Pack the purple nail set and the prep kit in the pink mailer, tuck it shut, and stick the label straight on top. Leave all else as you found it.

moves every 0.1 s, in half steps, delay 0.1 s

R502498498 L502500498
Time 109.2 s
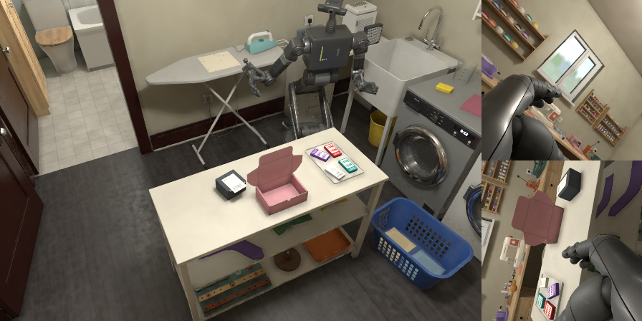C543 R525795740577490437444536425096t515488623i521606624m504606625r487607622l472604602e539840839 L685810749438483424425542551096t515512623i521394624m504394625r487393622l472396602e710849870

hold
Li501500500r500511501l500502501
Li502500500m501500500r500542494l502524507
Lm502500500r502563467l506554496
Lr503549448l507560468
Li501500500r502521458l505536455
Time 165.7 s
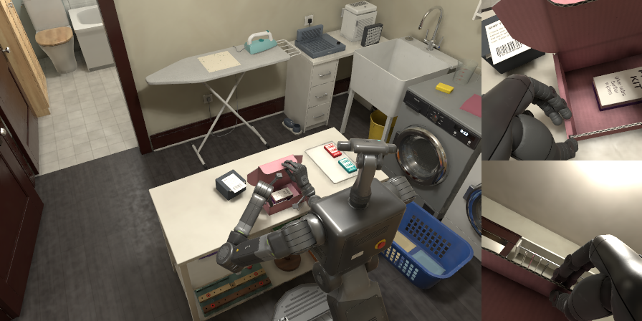C543 R544801568437499578500400499000t515539623i524552625m506553625r490543556l478542551e652824527 L523831534542591503558476422024t515473624i523433625m506434625r490460566l479461559e482811449

R499504504t500507498i499496499m500496498 Li500496502
R501502504t499500500i499500500m500500501
Rt500499500i499501500m500501500
R500500502t500499500i499501500m500501500 Li500495501
R500496500t500498500i500501499m500501499
R503494496t500497500i500501499m500502499
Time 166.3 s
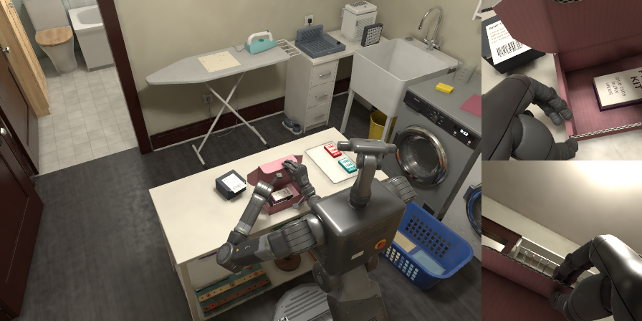C543 R544801568437499578500400499002t515538624i524556626m507556626r490543556l478542551e653824526 L523831534541591504558477422024t515473624i524434626m506434625r490460566l479461559e482811449

R506490487t500491500i500511500m500510499r500498504l500498503 Li500494501
R511486478t500487500i500514499m499515499l500499503 L502510498
R516484470t500490501i500514499m499514500r500498507l500499503 L502508498
R522484467498500500500i499509499m500506501l501498504 L502506498i500494501
R531490476486498502500m500499500r500500504 L502498498
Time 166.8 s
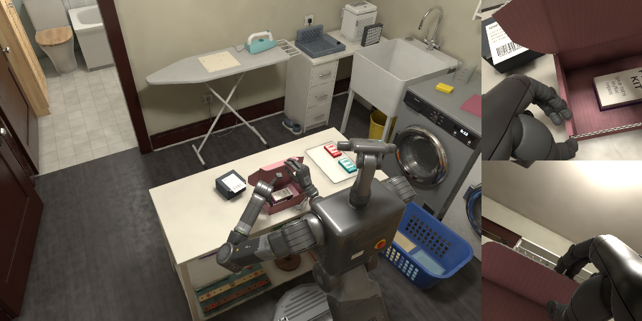C543 R546798563437500578500400500030t515526624i524571625m506571625r490541560l478541554e655825525 L523831534541591503558476422024t515473624i524434626m506434625r490460566l479461559e482811449

R543494490472494504500i500499500m500497500r500500502l501499503 L500482498
R548496500464492503500i501495501r500500502 L495450505502500500500i500495500
R551496501462490503500l500500502 L488420514508498499500i500501499
R547498504462490503500r500500501 L473410526520496497500i500504499
R546500510462492503500 L460418533528496496500
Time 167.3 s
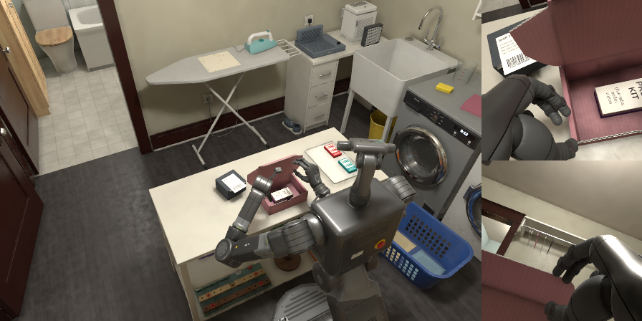C543 R556797560433516573501402522031t515524625i524571625m506570625r490540565l479539558e666824520 L522823535542591505558477422027t515473624i524429626m506434625r490460566l479461559e481809452

R541500517464492503500i500499500 L452430536534494496500i500503500e480482482
R537500523464492503500 L450438537536494495500
R534500530464492503500e543460523 L450446535536494495500
R533500534462492503500e542454529 L448454535536494495500
R531498538462492503500 L448464531536492495500
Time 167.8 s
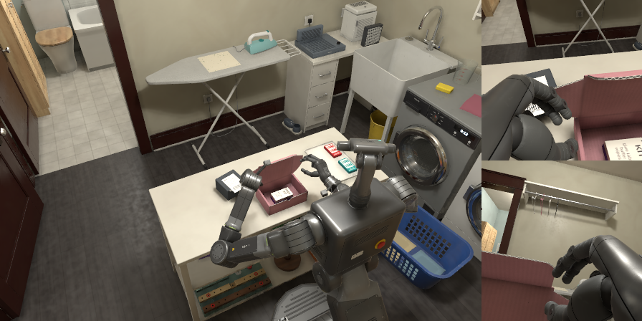C543 R566798565427537557500416554030t515524625i524569625m506570625r490540566l478539559e678817522 L509804546544583533562499421024t515473624i524434625m506434625r490460566l479461559e477805449

R528500541462492503500 L449470529535492493500
R526498547462492503500 L449478525535494493500
R525498551462492503500 L447486523536494495500
R522496558462492503500 L446496521536492495500
R518496562462490503500 L450502517534492496500
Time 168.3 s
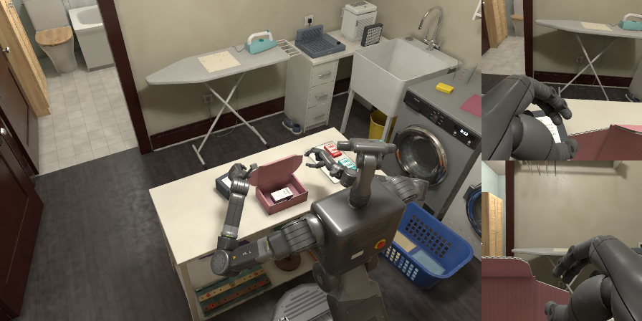C543 R573799576422551537496438578030t515524625i524569625m506570625r490540566l478539559e688804530 L496797553545567559566519428024t515473624i524434625m506434625r490460566l479461559e478808440

R517496572462490503500 L467502510522494497500
R516496577462492503500 L486500504510498499500
R515494581462492501500
R512490575464492503500
R508490547476494503500e499452524
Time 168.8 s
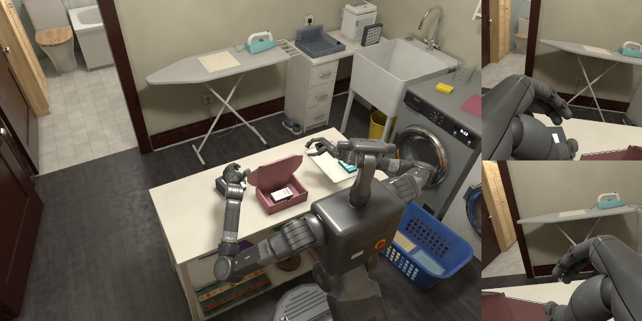C543 R576798593420558513490466594030t515524625i524569625m506570625r490540566l478539559e691788538 L490798556544558568569527433024t515473624i524434625m506434625r490460566l479461559e480812435

R504496518490498501500
hold
R499500496
hold
hold
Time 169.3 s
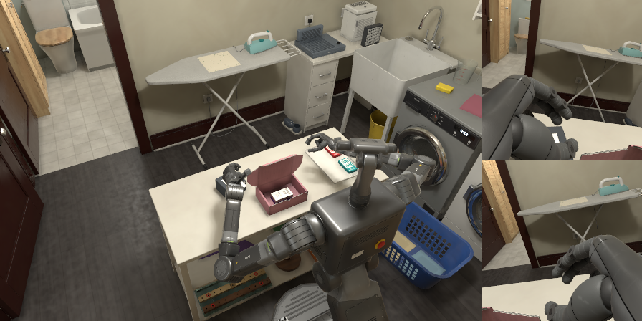C543 R577798598419558507489473596030t515524625i524569625m506570625r490540566l478539559e691782541 L490798556544558568569527433024t515473624i524434625m506434625r490460566l479461559e481812435

hold
R497498496 L498498498
hold
R498498498
L500498498
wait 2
R485512490t500502500i500499500 L517512506
R469526482t500506499i499497500m500498500 L532526514
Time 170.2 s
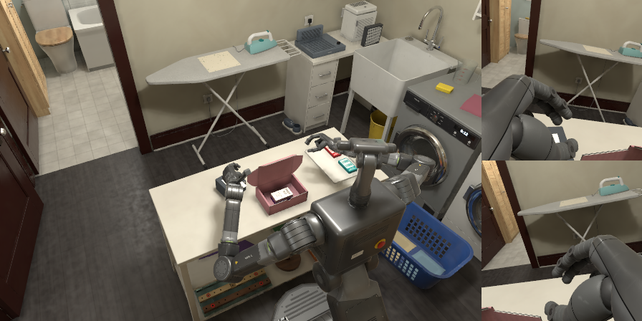C543 R576798597419558507489473596030t515524625i524569625m506570625r490540566l478539559e691782541 L490798555544558568569527433024t515473624i524434625m506434625r490460566l479461559e480811435

R459538477t500503500i500497500 L543538519
R459534481500502500500t500504499 L541536519
R459536479t501509498i500495499m500496499r500500498l501501499 L541536519
R463532479t500499500i500500499m500498500r500500501l501500501 L539532517500502500500
R476522485i500501500r500500501 L526522511
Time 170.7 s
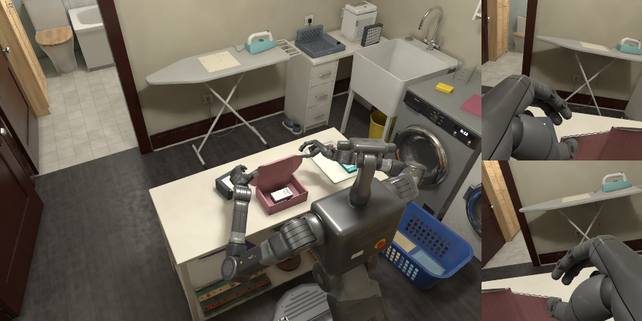C543 R569805593419558508490473596023t515529624i524566625m506568625r490540566l478539559e684792542 L498805559544558568569527433024t515473624i524434625m506434625r490460566l479461559e488818439

R489508493l500500501 L510508503
hold
hold
hold
Rt500505500i500495500m500496500 Lt500495500i500505500m500505500
hold
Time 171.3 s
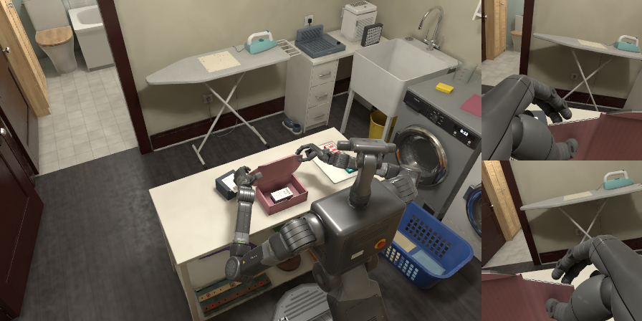C543 R564809591419558508490473596024t515528624i524566625m506566625r490540566l479539560e681796541 L502809561544558568568527432024t515473624i524434625m506434625r490460566l479461559e491820440

Rt500505500i500495500m500495500 Lt500495500i500506500m500505500
Rt500504500i500495500m500495500 Lt500495500i500506500m500505500
Rt500504500i500495500m500495500 Lt500496500i500506500m500505500
Rt500504500i500495500m500495500 Lt500495500i500506500m500505500
Rt500504500i500495500m500495500 Lt500495500i500506500m500505500
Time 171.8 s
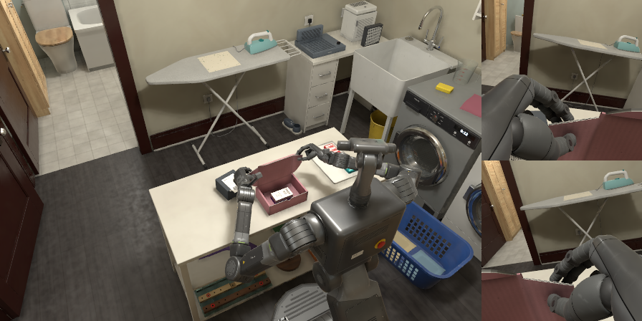C543 R564809591419558508490473596011t515534624i524559625m506559625r490540566l479539560e681796541 L502809561544558568568527432010t515466625i524442626m506441625r490460566l479461559e490820440

Rt500504500i500495500m500495500 Lt500495500i500505500m500505500
Rt500505500i500495500m500495500 Lt500498499i500503499m500501499
Rt500506498i499497499m500498499r500500499l500500499 Lt500492497i498506497m499502498r500500499l500500499
Rt501512495i498495497m500496497r500500497l500500497 Lt501485494i497509496m499505497r500500497l501500497
Rt502518493i497493496m499494496 Lt502479492i498508496m499506497
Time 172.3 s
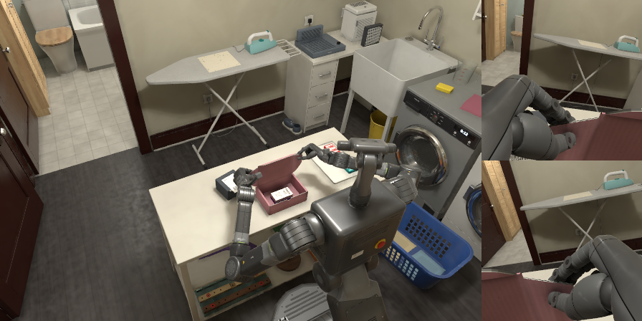C543 R565809591419558508490473596001t515537625i524553626m506553626r490540566l479539559e681796541 L502808561544558568568527432003t515465625i524448626m506447624r490460566l478461559e490820440

R499500496500508500500t502516494r500500497l501501497 L502502498500492500500t503479492i499506496r500500497l501499497
R501500490502522500500t502516494i498491497m499492496r500500497e485530490 L505502493502476502500t503480493m500503499r500500497
R502500484502536500500r500500497l501501498e472546486 L509500489502464502500m500504498r500500497l500500498
R504498483502540502500r500500497l500500498 L512498486504460501500t502484494m500506497r500500497l500500498
R504500481502540502500 L512498486504460501500i497508497m500508495r500500497l500500498e593544516
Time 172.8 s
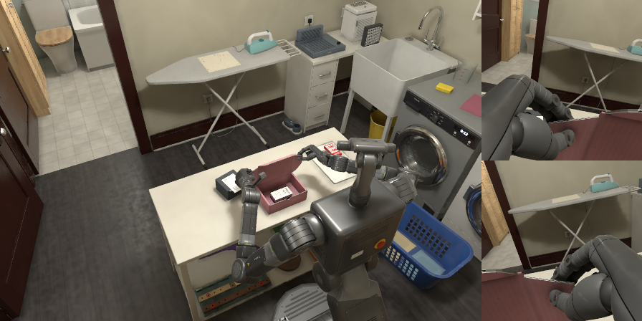C543 R565809590421558519502472596000t515539624i523553625m505554625r490540561l479540555e678801540 L503809560535558573576528442000t516461624i524448625m506446625r490460561l479460555e499826441

R500500482504540499500r500501497l500500498 L513498488502458502500e585534519
R497498480502542500500 L513498488500460500500m499510495r500499498l500499498e570522523
R497498480498540500500 L517496488498460498500e554512527
R495500476490538503500i499492497m500490495r500501498l500501498 L519500487497462492500e542506531
R493500475485536506500 L523498489496464486500t503486495i499507497m499511494r500499499l500499499e533502538
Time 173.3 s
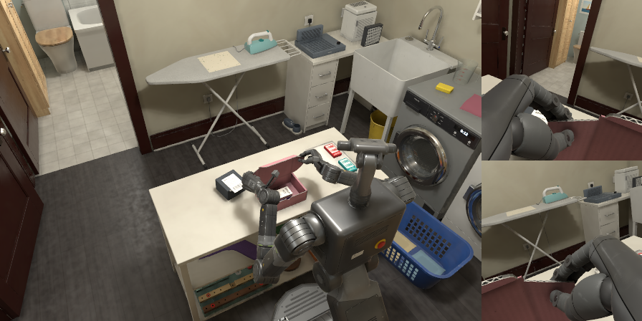C543 R566809587431557545535471589000t514539624i523552625m506555626r490541558l479540553e664813536 L505809558508558581591528471000t515461624i523448625m506445625r490460557l478459552e518833446

R492500471481532509500 L525500489495470478500e527498539
R490502469477528513500t503514495m499488494r499501499l500501500 L529500488497474474500e523496537
R488502469476522519500 L529500490500476470500m500511494r499499499e518494532
R484504470477520525500 L529502492504480467500e514496526
R484504474478516529500 L528504494508484465500e509496519
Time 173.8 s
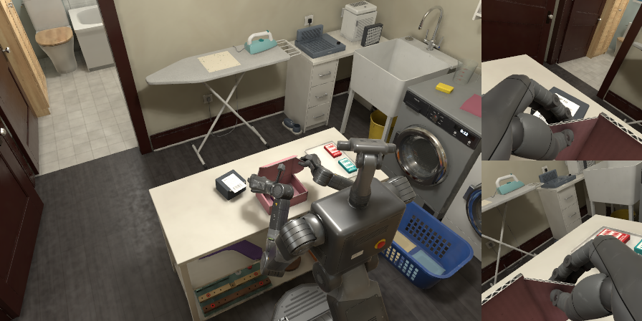C543 R565809581439560553557487581000t514540624i524552625m506554626r490542556l478542551e648821532 L510809555497560580599513494000t515460624i524448625m506446624r490459557l478458551e524833454

R485506476480512533500m500492496 L526506495511488464500e503500508
R485506478486514532500 L526506497516486468500e501500504
R483508476494520529500 L528506498517480476500e515502504
R490516471505518524500t502516494 L529516488521482487500e507506479
R504532457517506522500 L530532470528494498500e490514427
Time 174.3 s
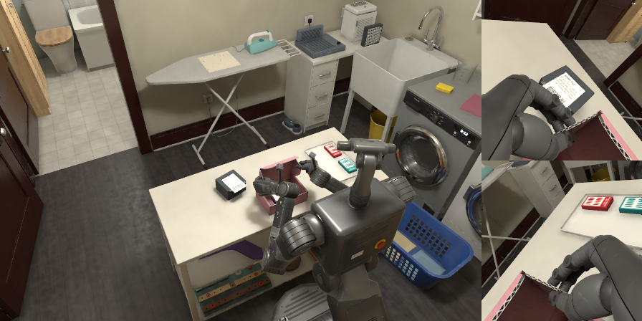C543 R563810575433551555570517569000t516538624i525552625m507552624r490543556l478542551e640827524 L516810553498551586598484512000t516462624i524448625m507448623r490458556l478458551e526833457

R517554447528496516500 L528552452530504510500t502484494m499507497r500499500e477518386
R523572447534496510500 L528570448529504518500e482514375
R517564459529498504500 L523564461521502519500t503484494i498506498m498509496
R505540479 L514540482
L506516499
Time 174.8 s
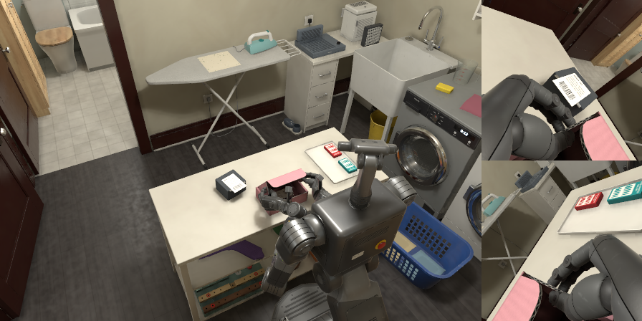C543 R567821565431529566571510570000t515539624i525552625m507553625r490543556l478542551e654831512 L521820543491529595599490513000t515462624i524448625m506447624r490457556l478458551e524836435

L503508506498504500500
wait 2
R494504499t502513496i498495498m499494497
Rt501504499i499498499m500498499
R496502499t500499500i500501500m500501500
R497502496t500499500i500501500m500501500
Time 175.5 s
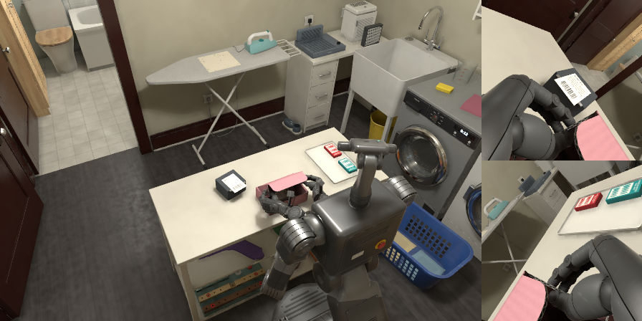C543 R567822564431527567571509570000t515538624i524553625m507554625r490543556l478542551e655831510 L522822542491527596599491512000t515462624i524448625m505448624r490457556l478458551e524836433

R497500494t500498500i500501500m500501500
R501500492t500497500i500501500m500502500
R504496485500496498500t500494500i500506499m500505499r500499501l500499501
R509492479500492498500t500490500i499512499m500511499r501497503l500500503
R514488472500488500500t500486500i499517499m499516499r500498506l500499504
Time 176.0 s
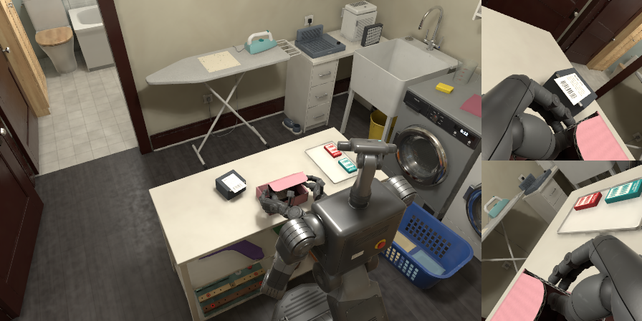C543 R568822562430528566570510570007t515535625i525557626m507558626r490543556l478542551e657831509 L522822542491527596599491512000t515462624i524448625m505448624r490457556l478458551e524836433

R521490477498486500500t500483500i499518500m499517500l501498506
R541500505492502501500t500482500i499516500m499516500r500500503e539488505
R558508539484518502500t500482499i500515500m500516500r500500502l500500502e525490509
R558514561474524503500t500483499i500515500m500516500r500500502l500500502e512492513
R545512569468518502500t500490500r500500502e503490522
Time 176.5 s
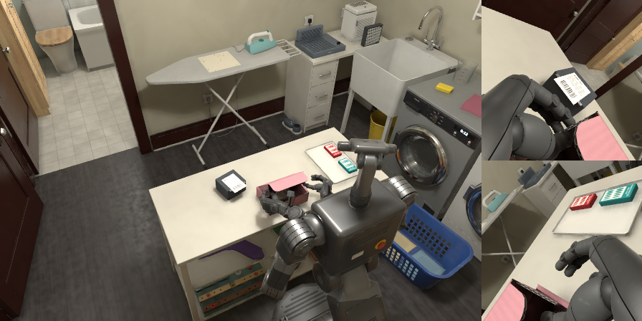C543 R576821561429531563569513571059t515510625i524584625m506584625r490540562l478540558e665829510 L522822542491527596599491512000t515462624i524448625m505448624r490457556l478458551e524836433

R531504571464510503500r500500502e496486535
R519496568462502503500r500500502l501499501
R510488559460494505500i500501500
R502480550463488507500
R495470539465484509500
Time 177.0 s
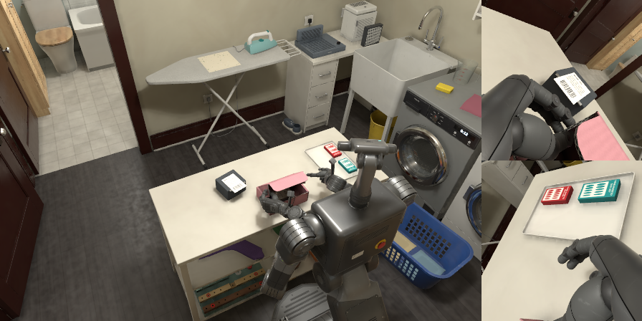C543 R584823576433546558574533559080t515499624i524594625m507594625r490540565l479539560e665826517 L522822542491527596599491512000t515462624i524448625m505448624r490457556l478458551e524836433

R489462528467480510500 Lt502484494i498505498m500509495
R483454512469476512500e488476544
R482450500472474514500e489476542
R478444489474472516500
R475442477476470517500
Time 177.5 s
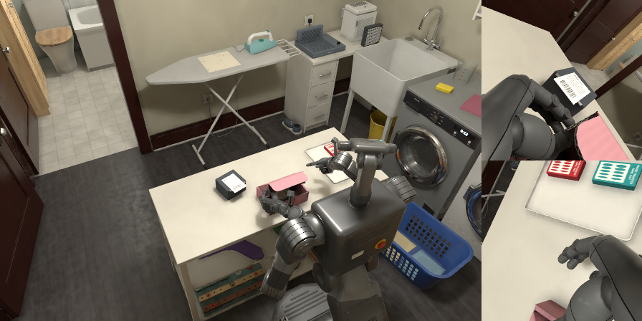C543 R581813581420552529558557557080t515499625i524594625m507594625r490540566l479539560e661821528 L522822543491527596599491512000t515462624i523448625m505448624r490457556l478458551e524836433

R470438468478470519500
R466438458481468521500e486480530
R461440451482468520500e498474533
R461446447482470520500e510468533
R454450441481470523500e495480523
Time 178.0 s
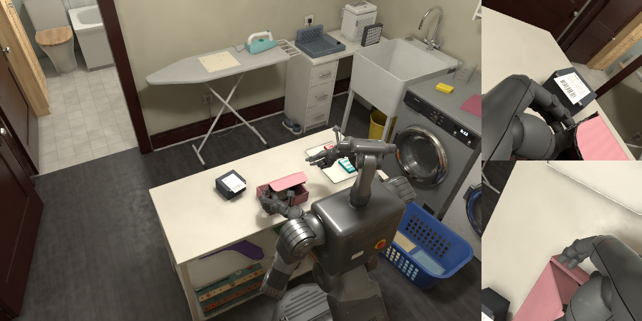C543 R574800573410543501536574557080t515499625i524594625m507594625r490540566l479539560e657816536 L522822542491527596599491512000t515462624i523448625m505448624r490457556l478458551e524836433

R452458438481472523500
R445464435479472523500
R443474435479472521500
R441482437479472521500
R439492437479472521500
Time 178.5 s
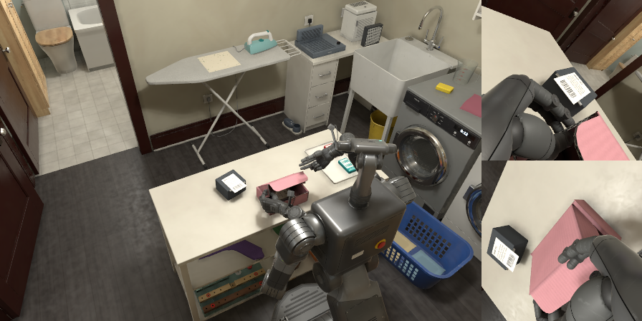C543 R562787555407521470505588548080t515499625i524594625m507594625r490540566l479539560e651815538 L522822543491527596599491512000t515462624i523448625m505448624r490457556l478458551e524836433

R442502439477474521500
R444510441475476521500
R448516442475478523500 Lt501484494i500504499m500510494
R455518445477480525500
R473512463486488518500
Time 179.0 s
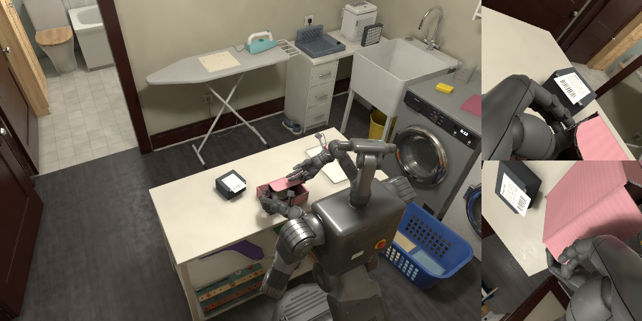C543 R548787539414496449479594527080t515499625i524594625m507594625r490540566l479539560e641823530 L522822543491527596599491512000t515462624i523448625m505448624r490457556l478458551e524836433

R490504487
R500500500
hold
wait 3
R498500502
R499500504500498500500
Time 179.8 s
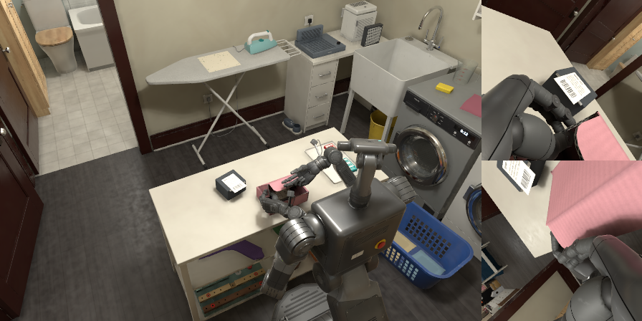C543 R545788534418486445471593520080t515499625i524594625m507594625r490540566l479539560e639826525 L522822542491527596599491512000t515462624i524448625m506448623r490457556l478458551e524836433

hold
R500500502
R500500500
hold
R502504498
R507514493502498502500
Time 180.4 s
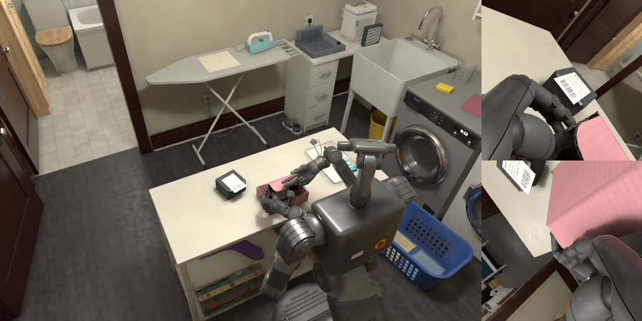C543 R545788534418486444470593520080t515499625i524594625m507594625r490540566l479539560e639826525 L522822542491527596599491512000t515462624i524448625m506448623r490457556l478458551e524836433

R511524491506498501500
R511528492508498503500
R507530493509498505500
R505532493513500506500
R505532491517500508500
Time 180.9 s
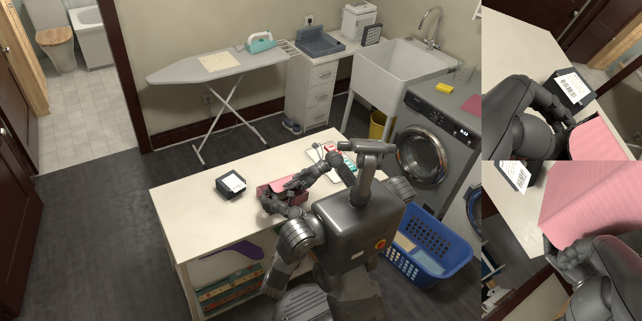C543 R547793532419487442469592523080t515499625i524594625m507594625r490540566l479539560e644828521 L522822542491528596599491512000t515462624i524448625m506448623r490457556l478458551e524836433

R505532491524500511500
R503532492526500513500
R503532494526500515500
R502526498522500511500m500502500
hold
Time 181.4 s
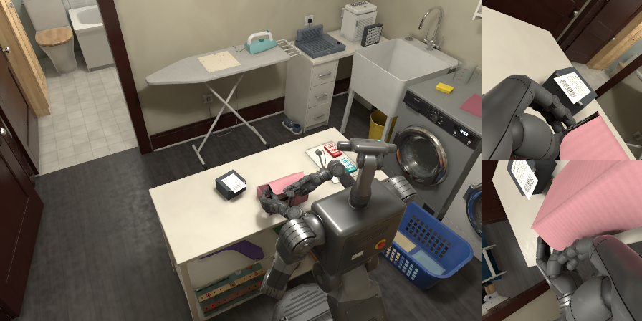C543 R548801530421490440461583539079t515499625i524594625m506593625r490540566l479539560e650832512 L522822543491528596599491512000t515462624i524448625m506448623r490457556l478458551e524836433

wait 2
L500502500t501488496i499503499m500508496
Lt500496499i500501500m500503499
Ri500501500m500500501 L502500498t500501500i500499500m500499500
L502500498i500499500
L503498496t500501500i500498500m500498500
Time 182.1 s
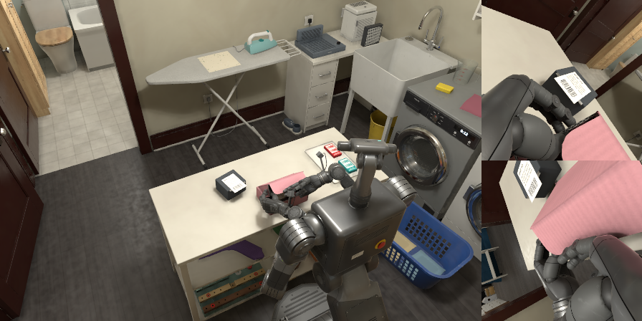C543 R548804529421491440457579544080t515499625i524594625m506595625r490540566l479539560e652832510 L522822542491528596599491511001t516464625i524447626m506447624r490457556l478458551e524836433

R500500500i500501500m500499500 L503496492t500502500i500498500m500498500
L506494485500504500500t500505500i501491501m500494500r500501501l500501501
Rm500499499 L509490477500508500500t500510500i499487500m500488501r500501504l500500503
Ri500501500 L512488470500512500500t499515500i499484499m500483501l500501504
L510490468500516500500t499517500i499484499m500482501r500501507l501502506
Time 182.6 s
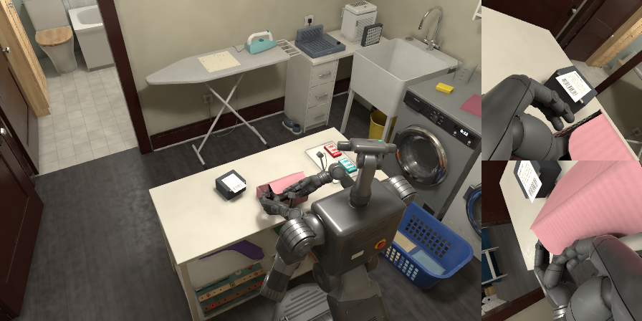C543 R549804529421491439457579545080t515499625i524594626m506594626r490540566l479539560e652832510 L524821539494528596599491509016t516469625i525438626m506440624r490458558l478459552e524836430

Rm500501500 L494506472497524506500t500518500i500483500m500482501r500501505
Ri499501499 L477524481496532515500t500513500i500486500m500486500r500501504l500500502e408464445
L464530491492534519500r500500502l500500502e393452455
Ri499501499 L460526499488534518500e395446469
L459518507484532516500r500500501e401442487
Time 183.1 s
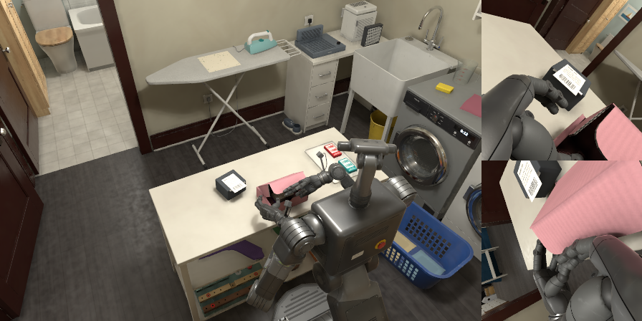C543 R549804529421492439457579545080t515499625i524594625m506594625r490540566l479539560e652832510 L522824533512532594599499488062t515492625i524415626m506414625r490460565l478460558e508830418

L461510513482532514500
L460504519480532515500l501500500
L461498525478532515500
Ri501501500 L463492529477530513500
L466486533475530511500
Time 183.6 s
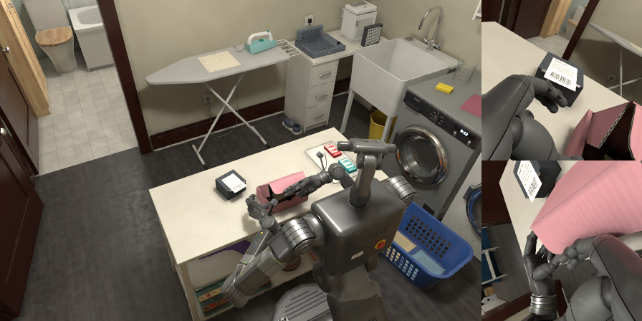C543 R548804529421492439458579545080t515499625i523594625m506594625r490540566l479539560e652832510 L513827536532548582591507460064t515493625i524414625m506413625r490460566l479461559e485815418

L468484536473530512500
Ri500500501 L473480540473530512500
L477478541473530512500
L481476543473530512500
L487476542473528512500
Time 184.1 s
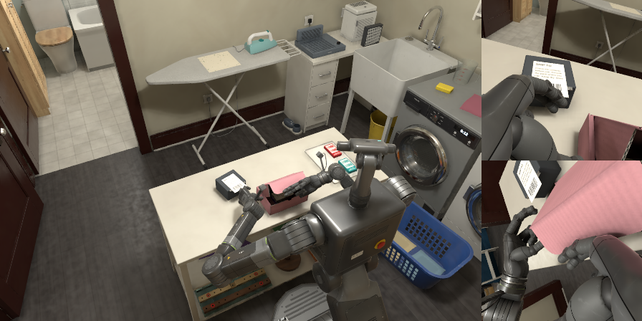C543 R548804529421492440458579545080t515499625i524595626m506594625r490540566l479539560e652832510 L506824544544567559578504437064t515493625i524414625m506413625r490460566l479461559e470798429

L492474543473528512500
Ri500500499 L497474543473530512500
L502476544475530511500
L508478543475530511500
Ri500502500 L512482545473530512500
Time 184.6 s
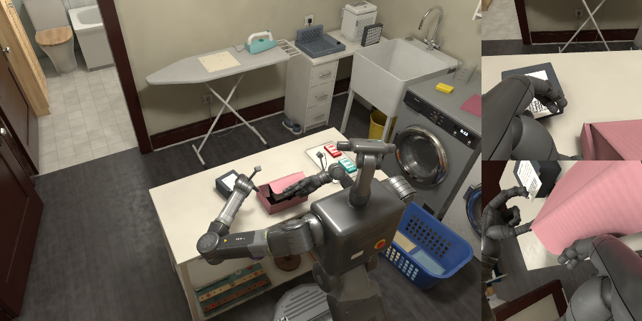C543 R548804529421492439458579545079t515499625i524593626m506594625r490540566l479539560e652832510 L504819552548581533561496421064t515493625i524414625m506413625r490460566l479461559e466787446

Ri500502500 L516484542473530512500
L519488540475530511500e519468584
L525490539475528511500
Ri500502499 L527494537476528513500
L533498534476530513500
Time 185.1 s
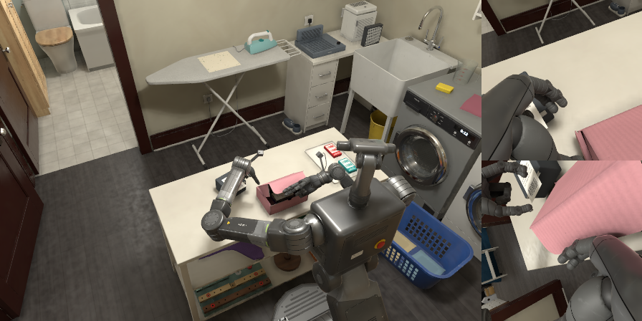C543 R548804529421492439458579544080t515499625i524594626m506594625r490540566l479539560e652832510 L507816563545590499538480410064t515493625i524414625m506413625r490460566l479461559e469780467

L534502532475530511500
L538506529475530511500
Ri499501500 L540510529475530511500
L544514527476530513500
L545516522475528511500
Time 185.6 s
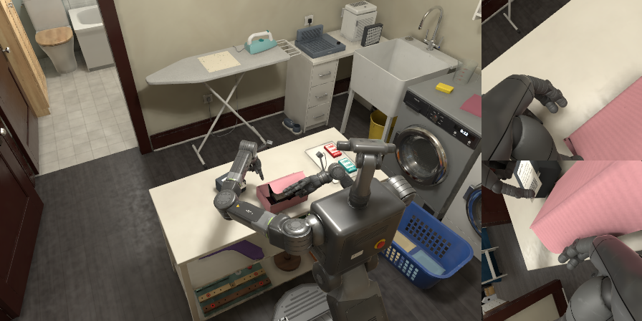C543 R548804529421491439457579544080t515499625i524595625m506594625r490540566l479539560e652832510 L514817569533590472519464409064t515493625i524414625m506413625r490460566l479461559e481775487

L547518518475528511500
Ri500501500 L548520516475528509500
L550520514475528511500
L549518508475526509500
L533510502485516506500
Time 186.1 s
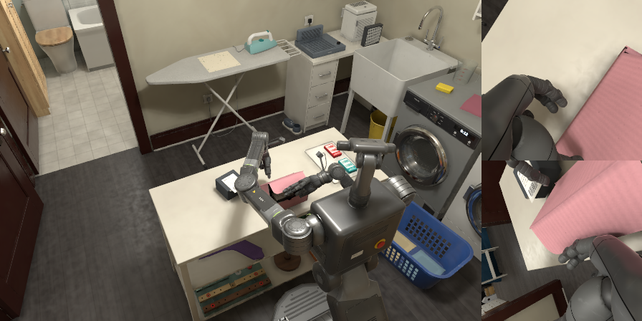C543 R548804530421491439457579544080t515499625i523595625m506594625r490540566l479539560e652832510 L526822574514582444499443418064t515493625i524414625m506413625r490460566l479461559e502770504

L512502500494506503500
L498500498
L497498496500500500500
hold
Ri501500500
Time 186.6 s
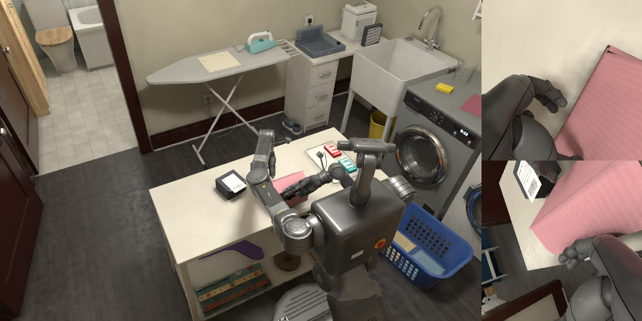C543 R549804530421491439457579544080t515499625i523595625m506594625r490540566l479539560e652832510 L530824574507578437495437422064t515493625i524414625m506413625r490460566l479461559e511769509

R502506498502502502500 L502506498
R503516496504506503500 L505518495500502500500
R505528493506506503500 L509524493
R507532491511504505500i499500500 L507522491
R507532493513502504500 L503516492
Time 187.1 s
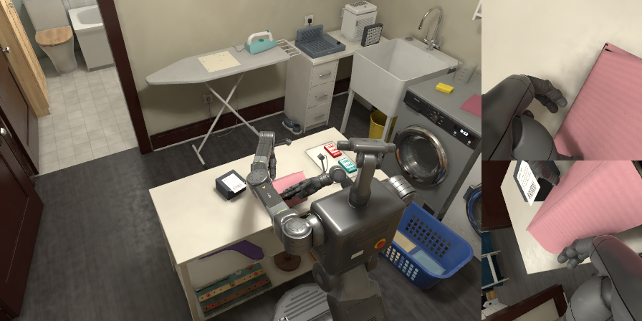C543 R549807529419492441457577548080t515499625i525594626m506594625r490540566l479539560e654833506 L531827573506577437494437423064t515493625i524414625m506413625r490460566l479461559e512771509

R507530495511500505500i499501500 L501514492
R506530499511500505500 L501510494
R504532501511500505500i500502499e511504474 L499508494t500497500
R501530508511500507500 L499506496502500500500
R498526514513500506500i500503499 Lt500498500i500501500m500501500
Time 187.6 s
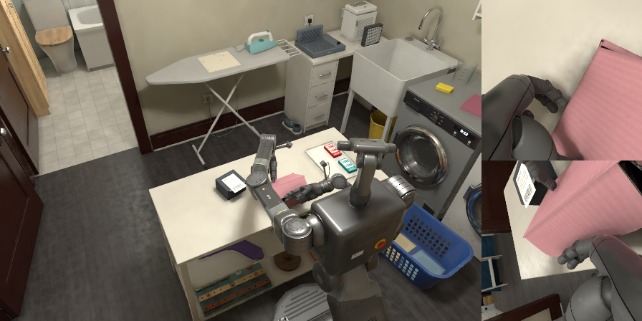C543 R551815529419494441455570555079t515499625i523593626m506594625r490540566l479539560e659834500 L532830572506577437494437423066t515495625i524414625m506413625r490460566l479461559e511773508

R495522523513500506500 Lt500494500i500503500m500503500r500500499l500500499
R491520525515500506500i501504500 Lt500493500i500504500m500504500r500500497l500500498
R493514521511500505500 Lt500492500i500505500m500504500l500500497
R494506513i501504499 Li500505500m500503500r500500497
Lt501493500i500505500m500502500r500500497l501500498
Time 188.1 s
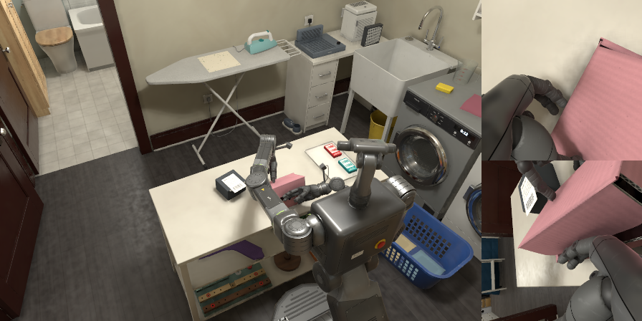C543 R550821533420496440451561562080t515499625i523594626m506594625r490540566l479539560e658834499 L532830572506577437494437422061t514492624i524415625m506417625r490460564l479461557e510773508

Lt501495500l500499498
R500498500 Lt501497500i500504500r500499498
L499500496502500500500t501498500i500503500m500499500r500499500
R500498500504500501500 L499500494510500501500t501499500l501500501
R502500498508500503500 L501502492516498500500r500500502l501501502e450508474
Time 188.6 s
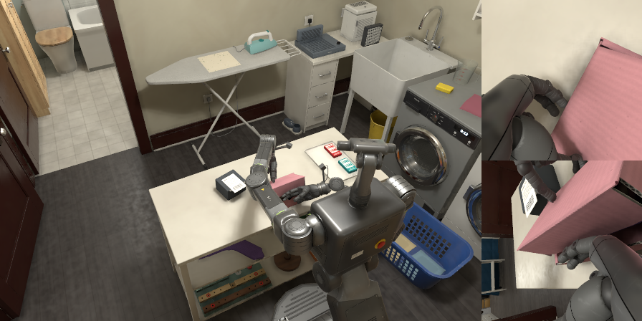C543 R549821533420496440451561562080t515499625i524595625m506594625r490540566l479539560e658834499 L532830572506578437494438422059t514491624i524415625m506419625r490459560l478460555e510773508

R501502496513500506500i501502500 L500504488520498499500t501499500r500500502
R501504494517502508500 L500508486520498499500r500500502l500501502
R503504492519500510500 L500510486520498499500
R504502487522500511500i501500500m501500500 L500512486520498497500t501500500i500497500m500496500r500500501
R506496483517500508500m502500500 L500512486520498499500r500500502l500500502
